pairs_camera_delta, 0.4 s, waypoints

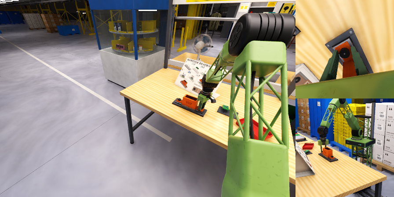R 420 80 976, 0 82 58, -81 33 -48, 35. Base. Camera 666, 0 -82 -58

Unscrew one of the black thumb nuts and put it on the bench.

position x=+0 y=+0 z=+0 rotation rx=+0.0 ry=+15.6 rz=+11.1 grip=-35 | base forward=+0 left=+0 turn_left=+0.0
